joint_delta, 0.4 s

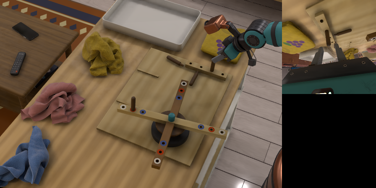R joints 26 -9 124 0 29 0, 601 -268 119, 52 -26 -81, 44 90 0, 38. Camera 788 1028 1348, 6 -65 -76, -99 -11 2

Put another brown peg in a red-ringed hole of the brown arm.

R500527513501460499500
